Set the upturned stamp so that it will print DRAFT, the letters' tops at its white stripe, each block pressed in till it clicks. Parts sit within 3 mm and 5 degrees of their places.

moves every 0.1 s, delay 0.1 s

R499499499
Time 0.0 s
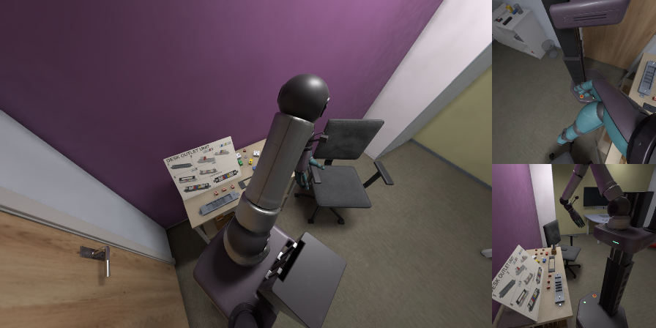C553 R574658342565571474433539437096t515488623i521606624m504606625r487607622l472604602e527551322

B499497497
B496488489
R501500500 B491476478
B486464468
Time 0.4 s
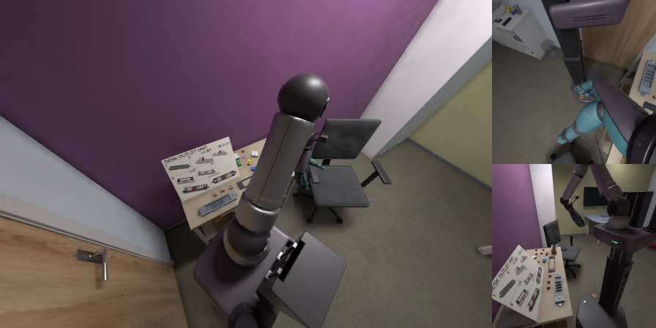C553 R574657342566571474433539437096t515488623i521606624m504606625r487607622l472604602e527551322

B482455459
B479447452
R501500499 B476443447
B475440444
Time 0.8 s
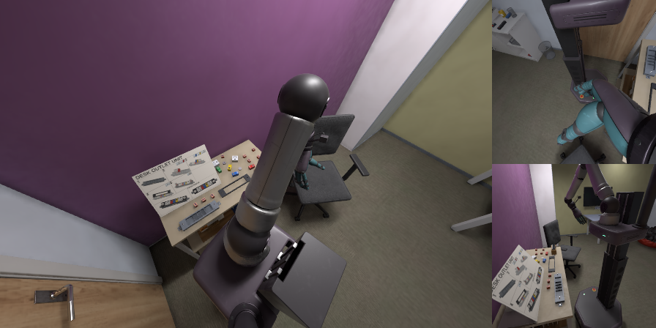C553 R574658342566571474433539437096t515488623i521606624m504606625r487607622l472604602e524551320

B475441444
B476443446
B479448451
B482455458
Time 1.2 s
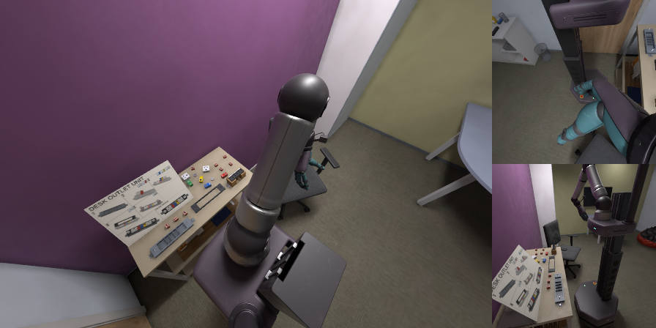C553 R574658342565571473433538437096t515488623i521606624m504606625r487607622l472604602e523551320

B486464467
B490475476
B495487487
hold
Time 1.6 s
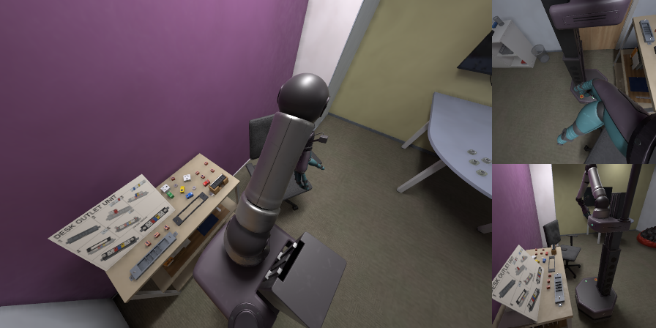C553 R573658341565571473433538437096t515488623i521606624m504606625r487607622l472604602e525550320

hold
hold
hold
hold
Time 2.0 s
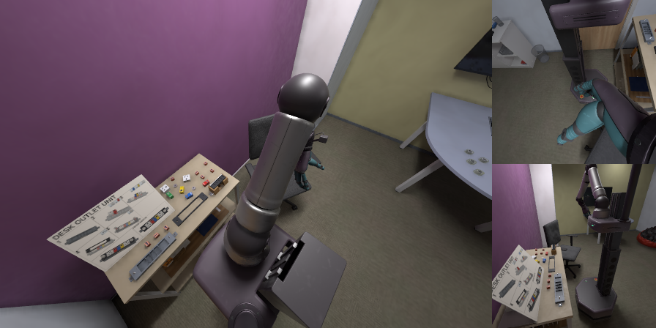C553 R574657342565571474433539437096t515488623i521606624m504606625r487607622l472604602e528550322

hold
hold
hold
Rm500499500
Ri498500500m500485500r500492501l500499501
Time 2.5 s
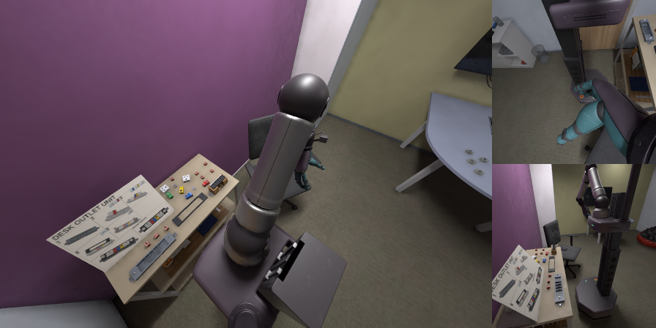C553 R574658342565571474433538437096t515488623i521606624m504606625r487607622l472604602e527551322

Ri496500500m500453485r500462496l502480507
Ri495500500m501446465r502438471l505448498
Rm502460454r502448450l507438471
Ri498500500m502484466r503476452l505461452
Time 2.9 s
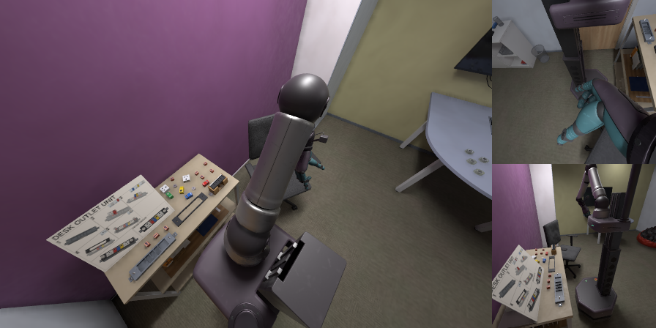C553 R574658342565571474433538437076t515488623i517605624m505553600r488552604l475563606e527551322

Rl502488464
Rm501499494l500501484
Rr500500498
R498500499t500511501i500489501r500500499l500500497
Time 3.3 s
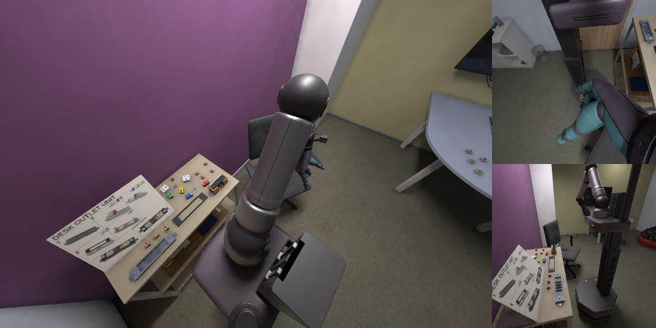C553 R574658342565571474433539437072t515488623i515605624m506544575r490540567l479539562e527551322

R496501499
R490503499501499502500t500514501i500486501
R482505500502499503500t500512500i500487500
R472508501503498505500t500513500i500487500
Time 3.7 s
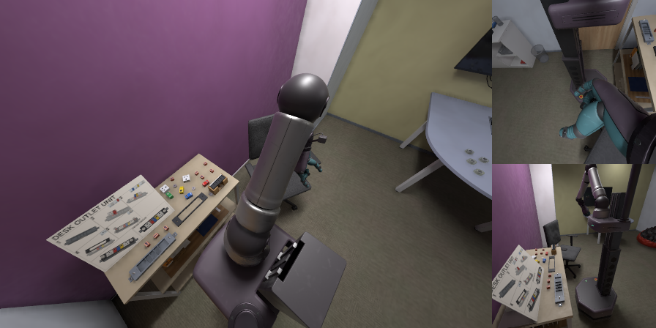C553 R572658342565572474433538437051t515502625i515591625m507544574r490540566l478539560e527551322

R461511501504498506500t500512500i500489500
R450514501505497508500t500507500
R441517501506497509500t501525496i502475495m500500498r500500498l501501498
R434519500506496511500t500502500i500499500m499500500r499500500l501500500
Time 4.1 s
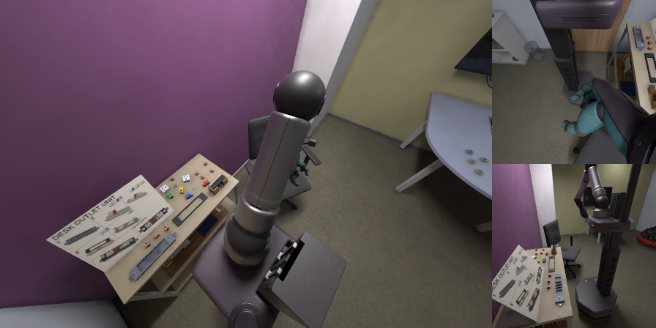C553 R559663343560577479432536437030t515515624i515576625m507544574r490540566l478539560e525549321

R428522499507496512500t500509499i500493499r500500499
R425523497507496512500t500491501i499511502m500500501r500500501l500500501
R424523496507496512500
R424523495507496513500
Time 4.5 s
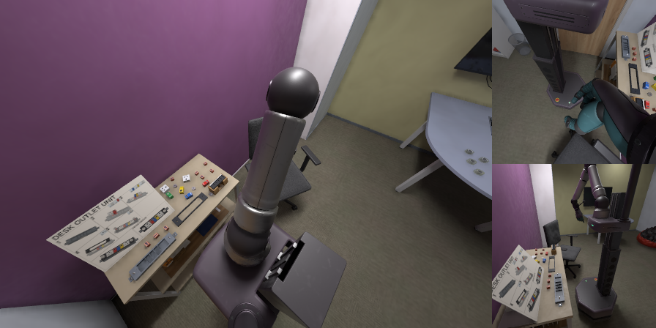C553 R535670344551585488430533436022t515522624i516572625m506544574r490540566l479539560e521547320

R425523494507495513500
R425523492507496513500
R425523491507496513500
R425523490507496514500
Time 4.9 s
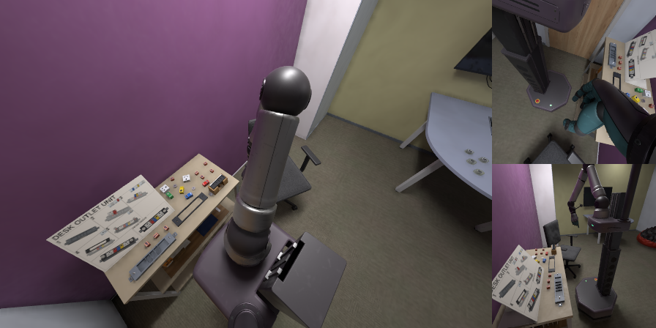C553 R510678342539592498430528435028t515517624i515576625m506544574r490540566l479539560e518548322

R426524488507495514500
R426524487507495514500
R426524486507495513500
R426524485507496513500
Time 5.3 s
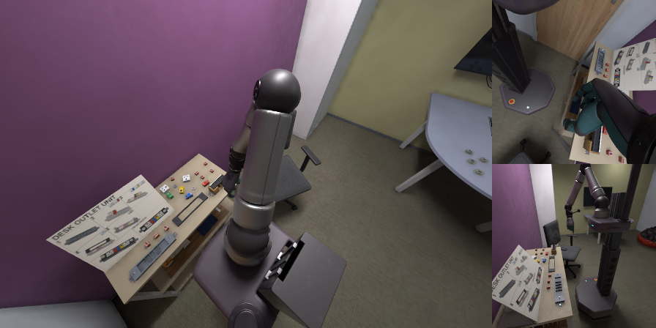C553 R484687339524597507430522433028t515517624i515576625m506544574r490540566l479539560e515551328

R426524484507496514500
R427524482507496514500
R427524480507496514500
R427524479507495514500
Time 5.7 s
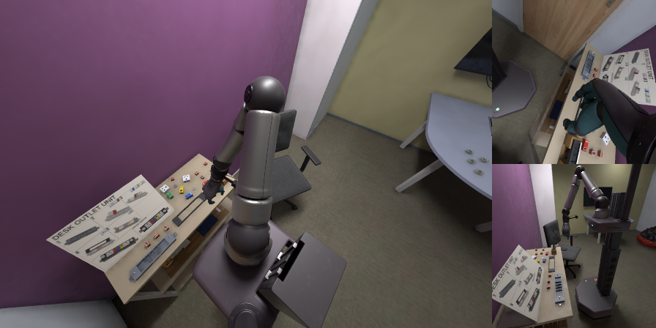C553 R459695335510598515430518431028t515517624i515576625m506544574r490540566l479539560e510559337

R428525478507495514500
R428525477507495514500
R429525476507496514500
R429525474506496514500
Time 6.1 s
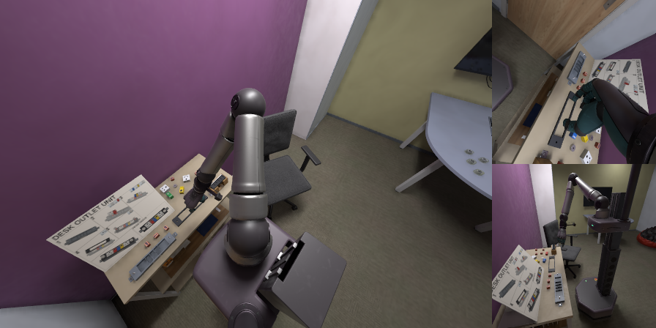C553 R434703328494597523432513428028t515517624i515576625m506544574r490540566l479539560e500572348

R429525473506496514500
R430525472506495514500
R430525471507495514500
R432525470506495513500e455558505
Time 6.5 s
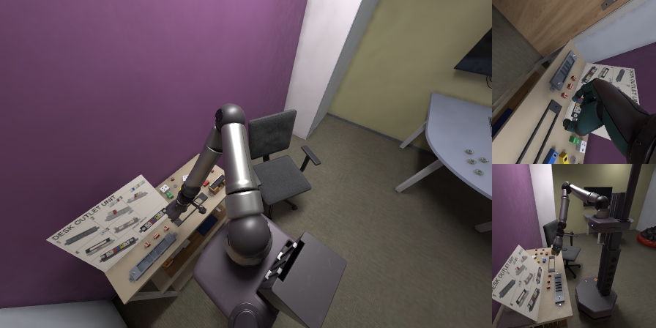C553 R410711319478593529434507426028t515517624i515576625m506544574r490540566l479539560e486588355

R433525469506496513500e457559501
R438525471506496513500e461558497
R444523473505496512500e464552493
R453524476505497510500
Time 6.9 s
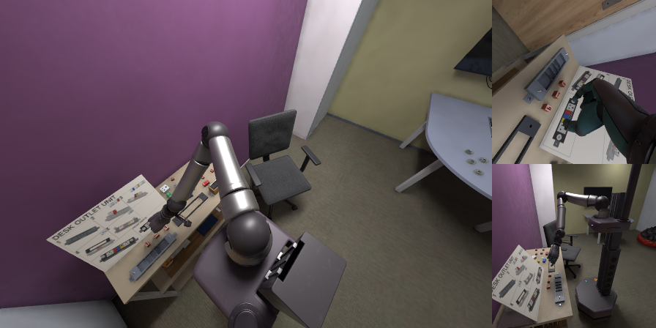C553 R388719310464587533437503423028t515517624i515576625m506544574r490540566l479539560e471606355

R463527480504497508500
R473531485503498506500e486550492
R482533490502498505500e495549494
R490529494e499541495
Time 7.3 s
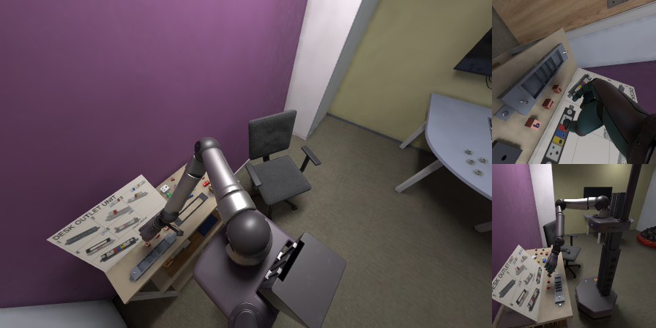C553 R375729304456582536439501421028t515517624i515576625m506544574r490540566l479539560e462622352

R496523497e502529497
R499515499
hold
hold
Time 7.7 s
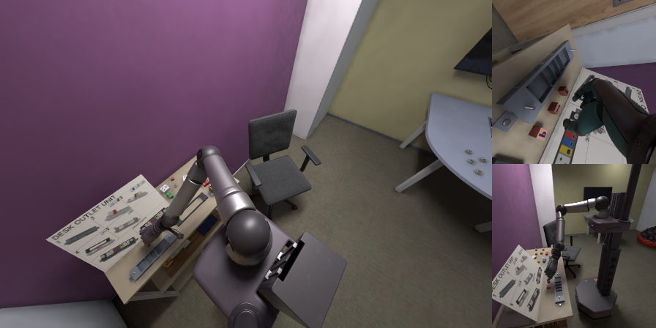C553 R373736303454581536439501420028t515517624i515576625m506544574r490540566l479539560e461633351

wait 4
R502499500
hold
hold
hold
R501504500t500505500i500495500
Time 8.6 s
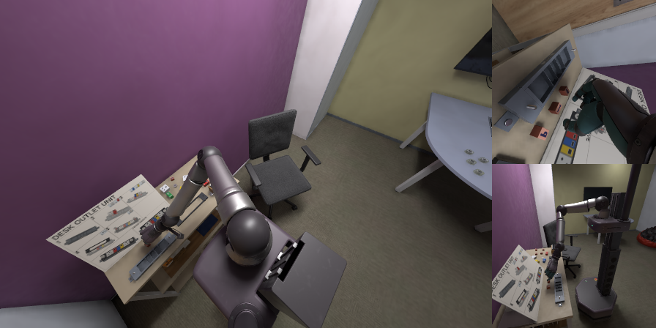C553 R373736303454581536439500420028t515517624i515576625m506544574r490540566l479539560e462633351

R501510500
R502516501t500505500i500495500
R502519501t499504500i499495500
R502519500t499503500i499495500
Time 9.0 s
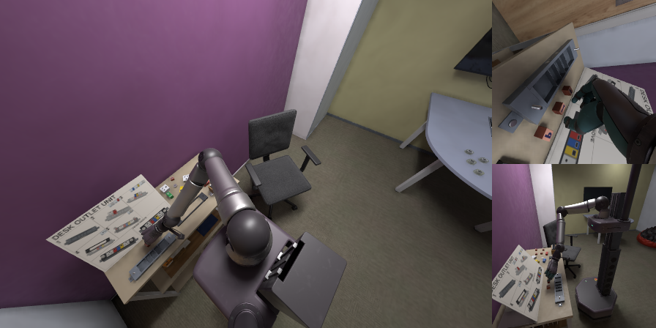C553 R373740303454581536439500420020t516523624i515571626m506544574r490540566l479539560e462636350

R501517500t500503500i500494500
R501512499t500504500i500494500
R501507500i501494500
Rt500504500i501494500
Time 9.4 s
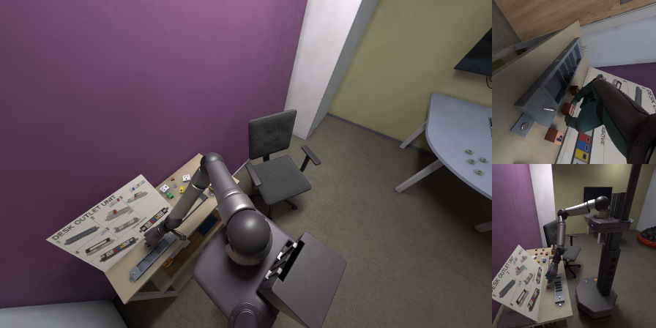C553 R373745303454581536439500420013t515526624i515564626m506544574r490540566l479539560e463642349

Rt500501500i500497499
Rt501506499i501493498m500500499r500500499l500500499
Rt502511497i502488496m500500497r500500497l501500497
Rt502513496i502487496
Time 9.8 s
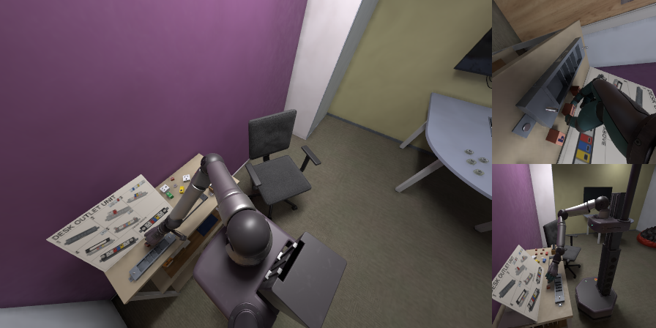C553 R373746303454581536439500420011t515527624i515562626m506544573r490540565l479539559e463643349

Rt502514497i502486496m500500497r500500497l501501497
Rm500500497r500500497l501500497
Rm500500497r500500497l500500498
R500496500m500500497r500500497l500500498
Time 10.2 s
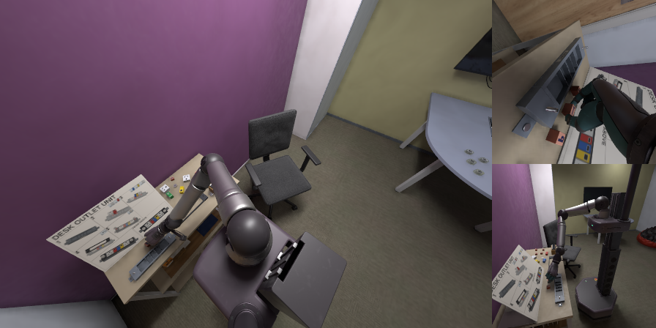C553 R373745303454581536439500420010t515528624i515561626m507544569r490540561l479539555e463643349

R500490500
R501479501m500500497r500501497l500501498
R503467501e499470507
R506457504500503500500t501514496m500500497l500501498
